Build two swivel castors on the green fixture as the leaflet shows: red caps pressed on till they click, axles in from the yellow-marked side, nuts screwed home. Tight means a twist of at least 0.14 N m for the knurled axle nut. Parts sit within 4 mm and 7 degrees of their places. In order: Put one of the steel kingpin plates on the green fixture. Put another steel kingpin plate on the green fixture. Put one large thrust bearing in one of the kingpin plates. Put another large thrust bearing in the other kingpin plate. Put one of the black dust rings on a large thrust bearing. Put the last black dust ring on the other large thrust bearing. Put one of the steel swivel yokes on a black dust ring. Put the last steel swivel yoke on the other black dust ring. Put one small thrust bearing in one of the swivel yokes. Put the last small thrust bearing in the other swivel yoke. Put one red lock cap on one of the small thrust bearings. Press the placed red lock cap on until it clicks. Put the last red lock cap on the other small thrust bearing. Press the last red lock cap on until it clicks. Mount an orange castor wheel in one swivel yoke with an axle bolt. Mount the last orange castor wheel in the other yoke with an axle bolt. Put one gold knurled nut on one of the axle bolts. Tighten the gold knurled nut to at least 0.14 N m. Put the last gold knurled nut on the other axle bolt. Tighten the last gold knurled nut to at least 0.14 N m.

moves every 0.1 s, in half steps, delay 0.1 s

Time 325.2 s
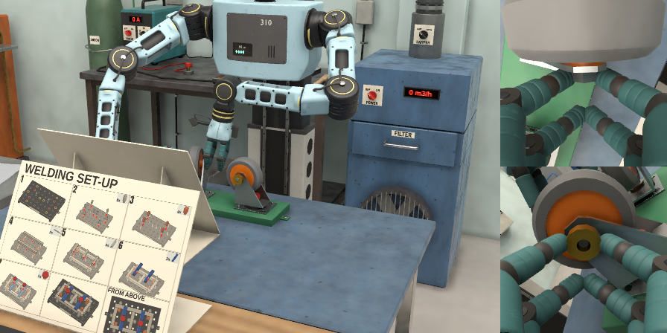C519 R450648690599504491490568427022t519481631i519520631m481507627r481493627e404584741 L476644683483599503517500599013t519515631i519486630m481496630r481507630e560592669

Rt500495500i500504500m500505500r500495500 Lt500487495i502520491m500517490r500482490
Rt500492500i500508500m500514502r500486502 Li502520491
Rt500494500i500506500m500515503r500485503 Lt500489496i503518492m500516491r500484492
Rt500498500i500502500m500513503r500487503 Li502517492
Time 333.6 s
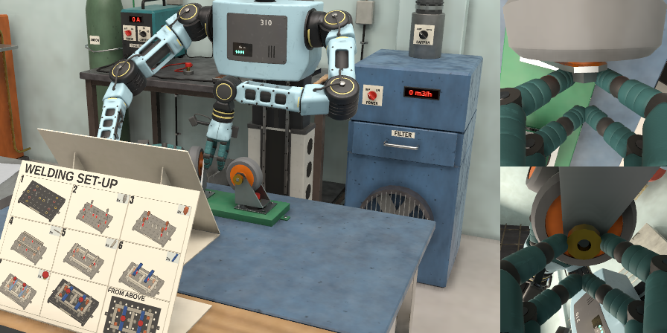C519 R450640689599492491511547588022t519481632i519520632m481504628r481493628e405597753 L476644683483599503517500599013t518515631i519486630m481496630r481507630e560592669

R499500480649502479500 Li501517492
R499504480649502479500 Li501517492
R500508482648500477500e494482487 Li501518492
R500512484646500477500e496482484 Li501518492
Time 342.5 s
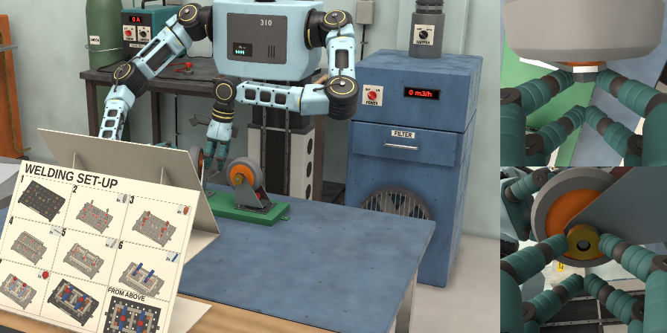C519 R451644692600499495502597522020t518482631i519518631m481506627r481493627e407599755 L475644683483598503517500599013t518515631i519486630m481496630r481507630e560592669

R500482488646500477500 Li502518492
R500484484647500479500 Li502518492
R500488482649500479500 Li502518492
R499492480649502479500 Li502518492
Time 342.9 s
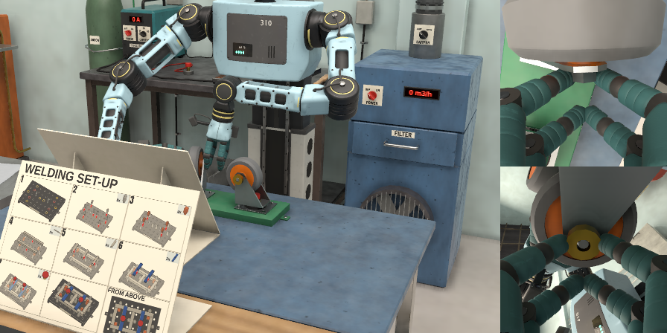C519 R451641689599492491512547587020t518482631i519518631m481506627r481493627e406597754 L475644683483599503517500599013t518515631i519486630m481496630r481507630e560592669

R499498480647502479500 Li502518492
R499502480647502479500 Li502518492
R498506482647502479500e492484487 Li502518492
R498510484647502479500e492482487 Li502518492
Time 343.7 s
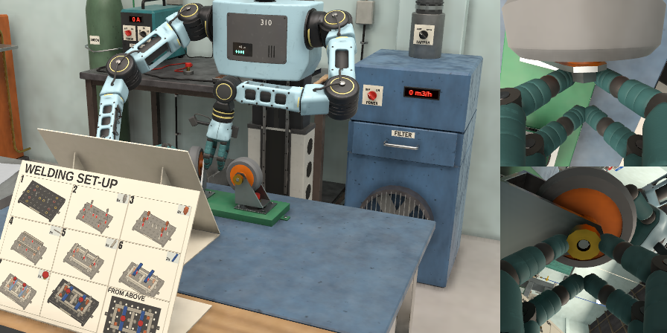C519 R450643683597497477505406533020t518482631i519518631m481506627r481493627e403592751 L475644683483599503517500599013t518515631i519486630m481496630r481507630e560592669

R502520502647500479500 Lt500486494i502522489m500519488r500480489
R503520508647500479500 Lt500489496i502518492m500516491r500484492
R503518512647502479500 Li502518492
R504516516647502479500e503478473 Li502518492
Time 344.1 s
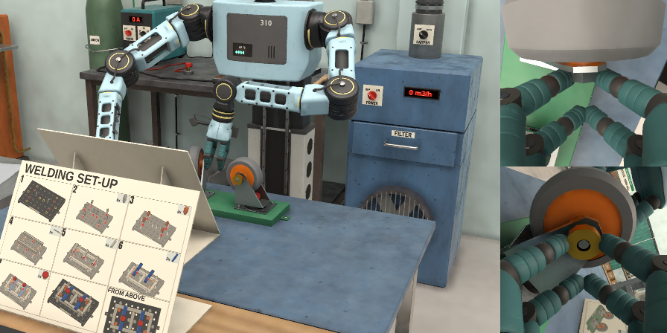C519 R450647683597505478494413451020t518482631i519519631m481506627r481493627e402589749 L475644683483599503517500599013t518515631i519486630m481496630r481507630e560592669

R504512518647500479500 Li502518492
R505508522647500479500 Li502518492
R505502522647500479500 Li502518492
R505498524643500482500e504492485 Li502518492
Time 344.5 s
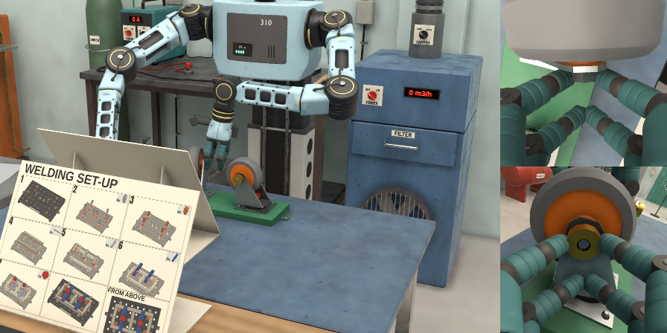C519 R450649686598510484486480403020t518482631i519519631m481506627r481493627e403585745 L475644683483598503517500599013t519515631i519486630m481496630r481507630e560592669

R504496520623500484500 Li502518492
R504494516597500486500t500508498i500487496m500497499r500503499 Li502518492
R503496510561500490500t500503500i500496499m500499500r500501500 Li502518492
Rt500499500i500501500m500501500r500499500 Li502518492
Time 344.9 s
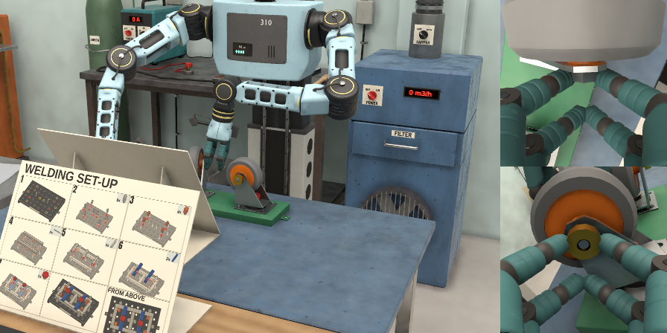C519 R451649689599509491488547412021t518482631i519519631m481507627r481493627e403584743 L475644683483599503517500599013t519515631i519486630m481496630r481507630e560592669

Rt500497500i500503500m500503500r500497500 Li502518491
Rt500495499i500505500m500505500r500495500 Li502518491
Rt500492500i500508500m500514502r500486502 Li502518492
Rt500494500i500505500m500515503r500486503 Li502518492
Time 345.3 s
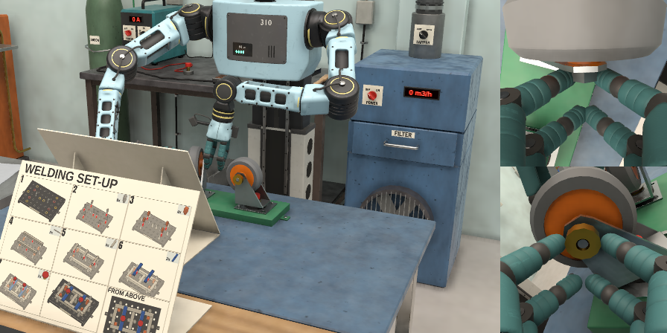C519 R451649690599508492489554417028t518478631i519522631m481510628r481490627e404584742 L475644683483599503517500599013t519515631i519486630m481496630r481507630e560592669

Rt500498500m500513503r500487503 Li502517493
Rm500508502r500492502 Li502517493
R500498500488500503500r500495501 Li502517493
R498500498467500506500 Li502518492
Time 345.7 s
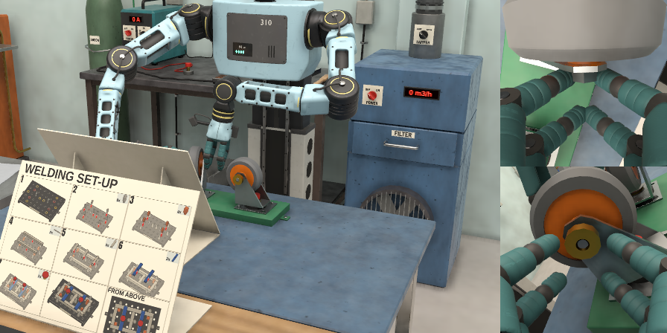C519 R451649690599508492488554416036t518474631i519526631m481524631r481476631e404584742 L475644683483599503517500599013t519515631i519486630m481496630r481507630e560592669

R497502492433500511500m500502500 Li502518492
R496502486397500515500 Li502518492
R498502482371500518500 Li502518492
R498498482359498520500 Li502518492
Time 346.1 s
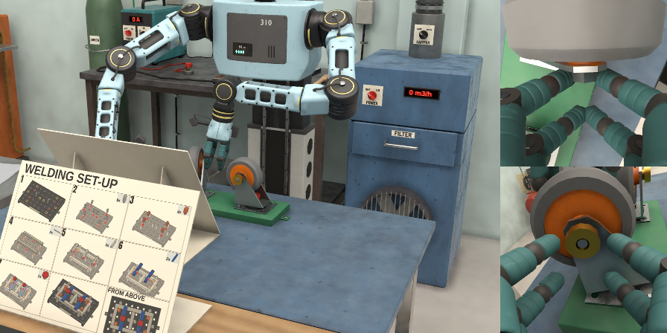C519 R450649688599510488486515402036t518474631i519526631m481526631r481475631e403585744 L475644683483598503517500599013t519515631i519486630m481496630r481507630e560592669

R500492482353498521500 Li502518492
R498488482354500523500e498516516 Li502518492
R500484484353500521500e500516516 Li502518492
R498482488353500521500e502518516 Li502518492
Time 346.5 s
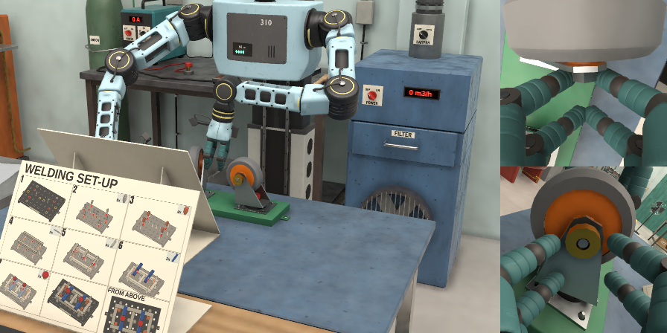C519 R450648684598508481490436424036t518474631i519526631m481526631r481475631e402588748 L475644683483599503517500599013t519515631i519486630m481496630r481507630e560592669

R499480492353500521500e506522515 Li502518492
R500478498352500523500e506520515 Li502518492
R502476502351500521500e508520513 Li502518492
R503478506353500521500 Li502518492
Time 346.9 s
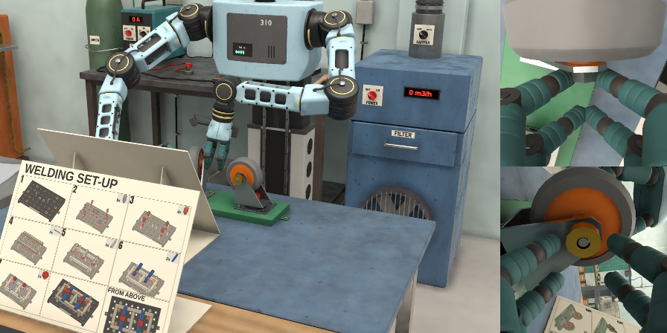C519 R449645683597501477501400498036t518474631i519526631m481526631r481474631e403591750 L475644683483599503517500599013t519515631i519486630m481496630r481507630e560592669

R503478510353500521500 Li502518492
R504482514353500521500 Li502518492
R504484518354500523500 Li502518492
R504488520354500523500 Li502518492
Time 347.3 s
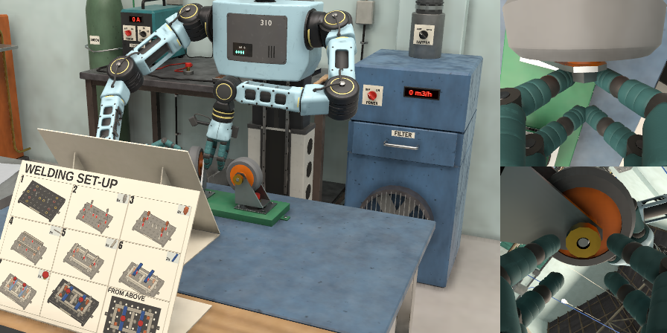C519 R449641684598493480511433574036t518474631i519526631m481526631r481474631e404594753 L475644683483599503517500599013t519515631i519486630m481496630r481507630e560592669

R505492522353500521500 Li502518492
R505498524353498521500 Li502518492
R505502524353498521500e510512499 Li502518492
R505506522351498521500e510508499 Li502518492
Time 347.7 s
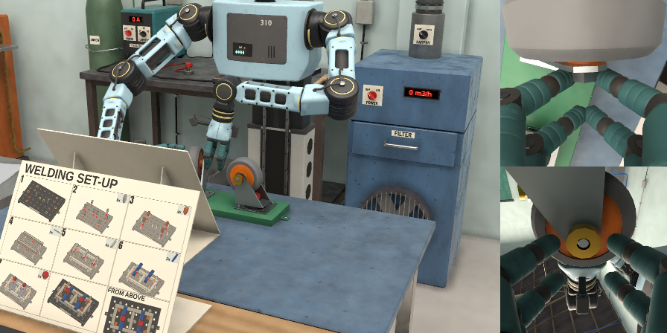C519 R450640688599491487514512598036t518474631i519526631m481526631r481474631e405597754 L475644683483599503517500599013t519515631i519486630m481496630r481507630e560592669

R504510520351500521500e508508499 Li502518492
R504514518353500521500 Li502518492
R504516514353500521500 Li502518492
R503518510354498523500 Li502518492
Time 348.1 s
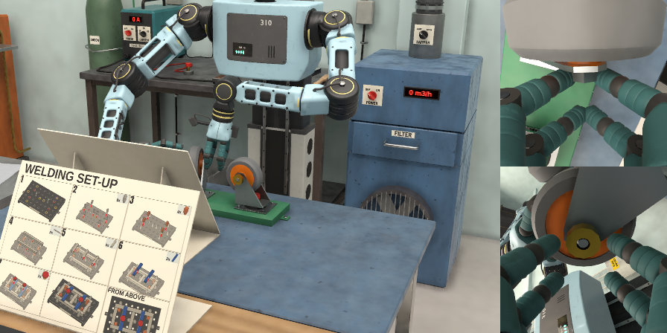C519 R450642691600495494508583555036t518474631i519526631m481526631r481474631e406599755 L475644683483599503517500599013t519515631i519486630m481496630r481507630e560592669

R502520504354498523500 Li502518492
R500520500354498523500 Li502518492
R501518496365498519500 Li502518492
R503514496387500516500 Li502518492
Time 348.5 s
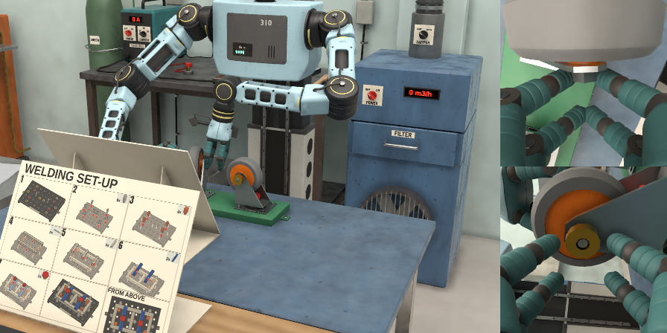C519 R450646692600503496496597474036t518474631i519526631m481526631r481474631e408601756 L475644683483599503517500599013t519515631i519486630m481496630r481507630e560592669

R505508495421500512500 Li502518492
R504504498456500506500 Li502518492
Li502518492
Li502518492
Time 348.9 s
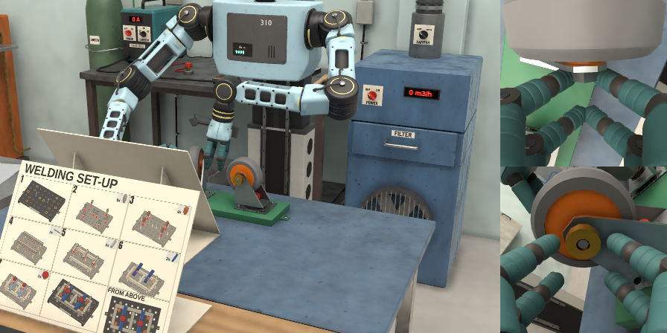C519 R451648691600507494491576436036t518474631i519526631m481526631r481474631e409602758 L475644683483599503517500599013t519515631i519486630m481496630r481507630e560592669

Li502518492
Li502518492
Li502518492
Li502518492
R502498502500500502500t500505500i500494500m500494500r500505500 Li502518492
Rt500511500i500488500m500488500r500511500 Li502518492
Rt500511500i500488500r500511500 Li502518492
Rt500509500i500488500m500489500r500511500 Li502518492
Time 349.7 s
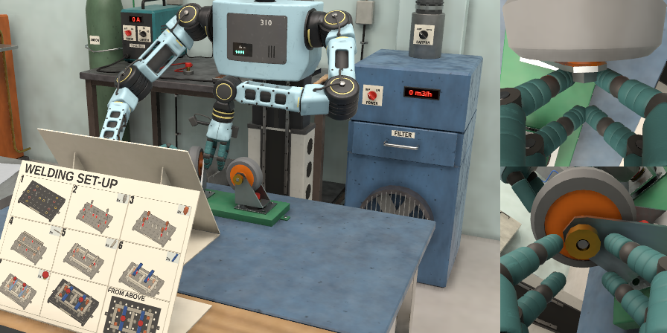C519 R451648691600507494491576435028t518478631i519522631m481522631r481478631e409602758 L475644683483599503517500599013t519515631i519486630m481496630r481507630e560592669

Rt500502499i500494498m500498499r500502499 Li502518492
Rt500506497i500488495m500494497r500506497 Li502518492
R504498501t500510495i500483491m500490494r500509494 Li502518492
Ri500484492m500491495r500509495 Li502518492
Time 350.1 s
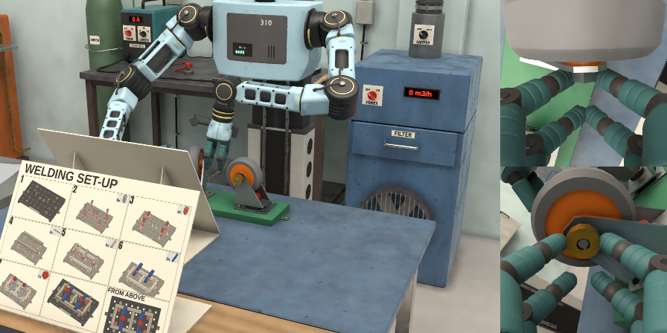C519 R450648691600507494490576435024t518480632i519520632m481514630r481486630e408602758 L475644683483599503517500599013t519515631i519486630m481496630r481507630e560592669

Rt500513496i500481493m500491496r500509496 Li502518492
Li502518492
Rr500504499 Li502518492
Li502518492
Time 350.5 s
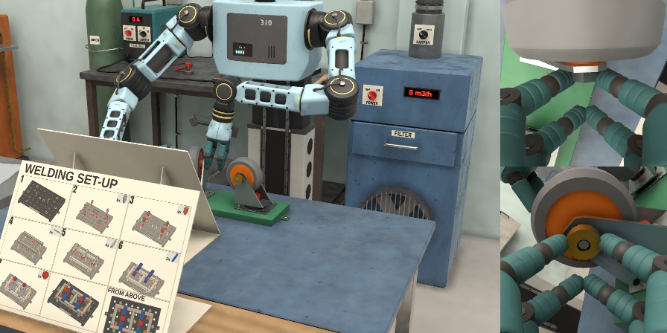C519 R451647691600507494490576435022t518481631i519519631m481506626r481494626e408602758 L475644683483599503517500599013t519515631i519486630m481496630r481507630e560592669

Li502518492
Li502518492
Li502518492
Li502518492
Li502518492
R502498504512500498500 Li502518492
R503496506534500496500 Li502518492
R503490508565500492500e495490489 Li502518492
R503486508599500485500e494488485 Li502518492
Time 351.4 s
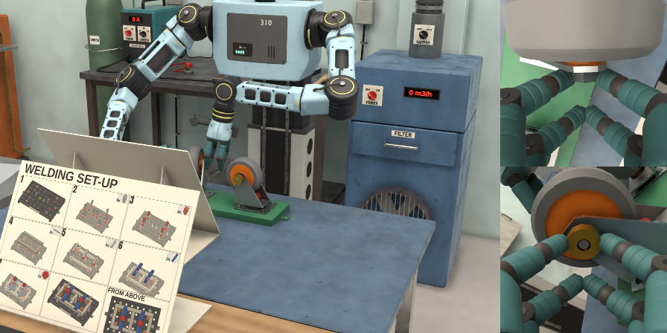C519 R451647691600507494491580440022t518481631i519519631m481506627r481493627e408602758 L475644683483599503517500599013t519515631i519486630m481496630r481507630e560592669

R503482506623500482500e496486484 Li502518492
R502478504637500481500 Li502518492
R502478500641500480500 Li503518492
R501478496643500480500 Li503518492
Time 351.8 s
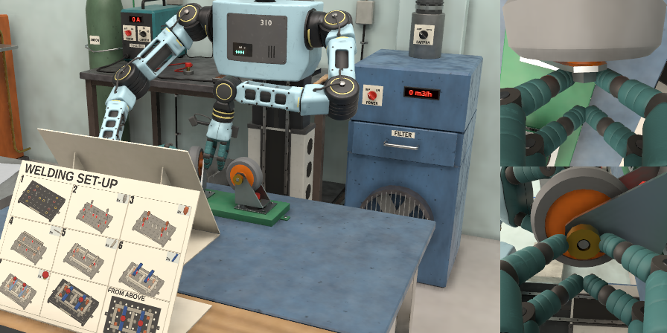C519 R451645692600501496499600499022t518481631i519519631m481506627r481493627e407600756 L475644683483599503517500599013t519515631i519486630m481496630r481507630e560592669

R501480492643500480500 Li503518492
R500482488643500480500 Li503518492
R500486484643500480500 Li503518492
R500490482643500480500e495486489 Li503518492
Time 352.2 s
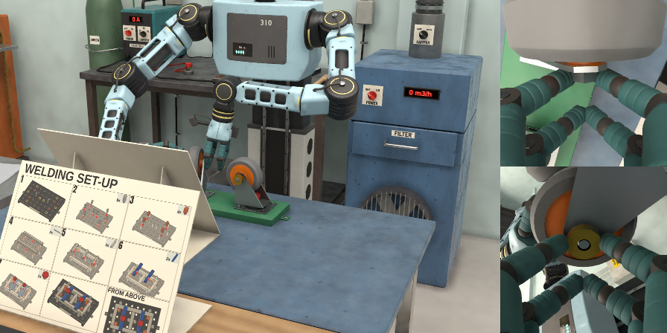C519 R451641690600493494509568572022t518482631i519519632m481506627r481493627e407599754 L475644683483599503517500599013t519515631i519486630m481496630r481507630e560592669

R500492482641500480500 Li503518492
R500496482641500480500 Li503518492
R500502482641500480500 Li503518492
R500506482643500480500 Li503518492
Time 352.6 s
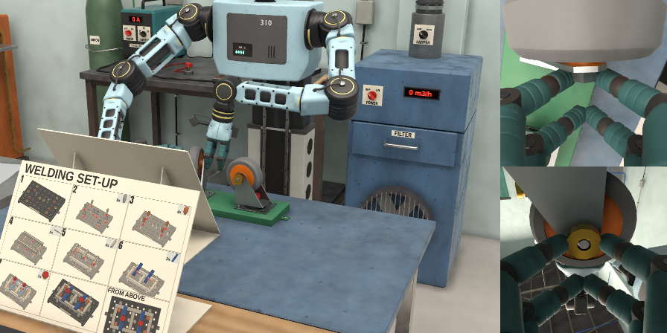C519 R450640687599490487513493599022t518482631i519519632m481506627r481493627e406597753 L475644683483599503517500599013t518515631i519486630m481496630r481507630e560592669

R500510484643500480500 Li503518492
R500512486643500482500 Li503518492
R501516490643500482500e490478487 Li503518492
R501518494643500480500e492476485 Li503518492
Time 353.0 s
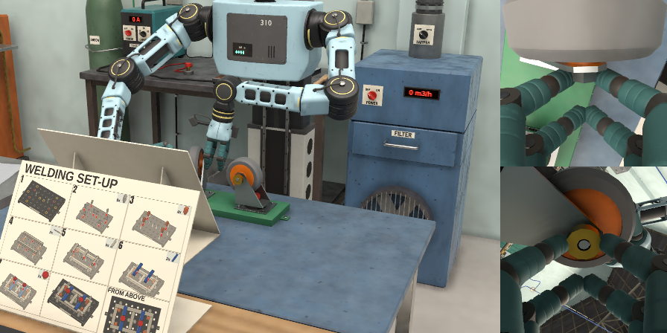C519 R450642684598494479508422561022t518481631i519519631m481506627r481493627e404595752 L475644683483599503517500599013t518515631i519486630m481496630r481507630e560592669

R502520498643502480500 Li503518492
R502520504643502480500 Li503518492
R503518508643500480500 Li503518492
R503516512641500480500 Li503518492
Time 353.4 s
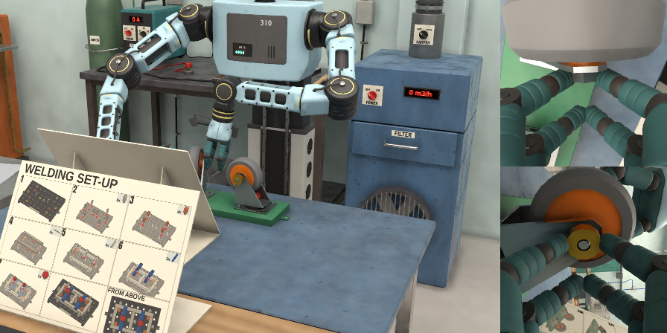C519 R450645683597500477499400494022t518481631i519519631m481506627r481493627e403591750 L475644683483599503517500599013t518515631i519486630m481496630r481507630e560592669

R504514514641500482500 Li503518492
R504512518643500482500 Li503518492
R504508520643500480500e503478473 Li503518492
R505504522643500480500e506480471 Li503518492
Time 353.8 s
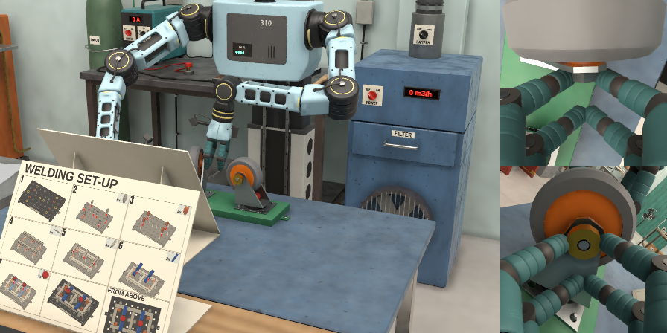C519 R450648685598508481489445417022t518481631i519519631m481506627r481493627e402588748 L475644683483599503517500599013t519515631i519486630m481496630r481507630e560592669

R504500520631500483500e507482473 Li503518492
R504498518609500486500e505488479 Li503518492
R503498512575500490500t500506498i500490497m500498499r500502499e506492485 Li503518492
R503498508542500495500t500501500i500501500m500499500r500501500 Li503518492
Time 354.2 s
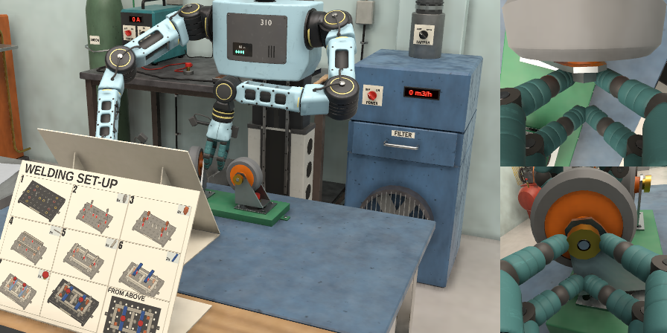C519 R451649688599510487486511402022t518481631i519519631m481506627r481493627e402585744 L475644683483599503517500599013t519515631i519486630m481496630r481507630e560592669

R502498504518500498500t500498500i500502500m500502500r500498500 Li503518492
Rt500496500i500504500m500504500r500496500 Li503518492
Rt500492500i500507500m500512502r500488502 Li503518492
Rt500492500i500506499m500514503r500486503 Li503518492
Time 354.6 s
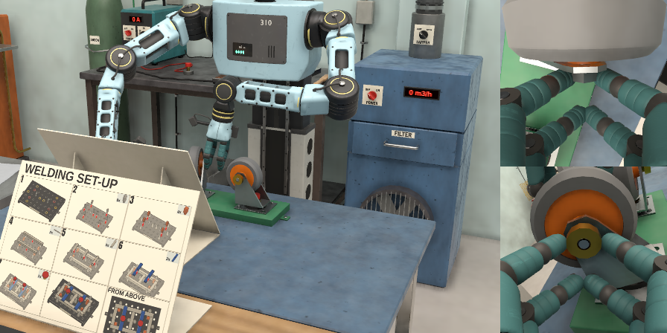C519 R451649689599510490487536408027t518479631i519522632m481508627r481492627e403584743 L475644683483599503517500599013t519515631i519486630m481496630r481507630e560592669

Rt500497500i500503499m500514503r500487503 Li503518492
Rm500510502r500491502 Li503518492
R502498502496500501500i500499500r500494502 Li503518492
R500500498476500503500m500504501r500496501 Li503518492
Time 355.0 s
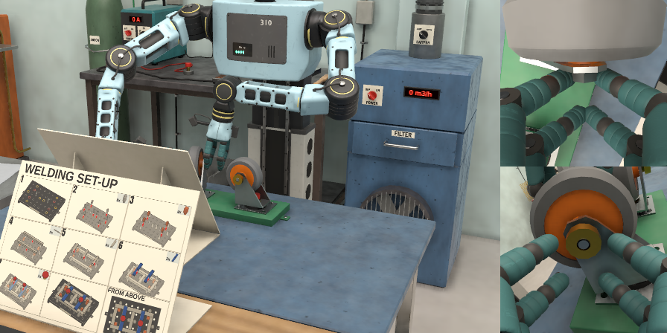C519 R451649689599510490487536408037t518473631i519527631m481522630r481478630e403584743 L475644683483599503517500599013t519515631i519486630m481496630r481507630e560592669

R497500494450500506500 Li503518492
R497500488415500513500 Li503518492
R498498486387500516500 Li503518492
R500496482367500519500 Li503518492
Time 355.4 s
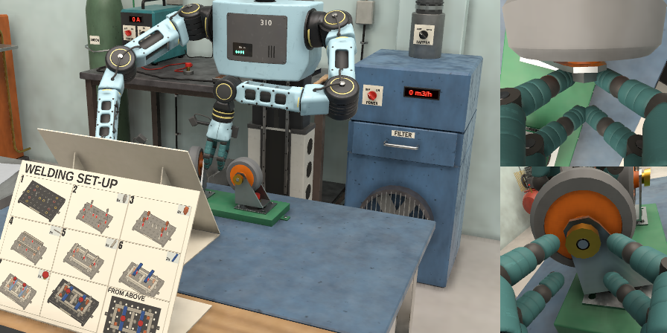C519 R450649688599510487486513402036t518474631i519526631m481525631r481474631e402585744 L475644683483599503517500599013t519515631i519486630m481496630r481507630e560592669

R498492482359500520500 Li503518492
R498488484357500520500 Li503518492
R498484486358500522500e502518514 Li503518492
R499482490357500520500e505518511 Li503518492
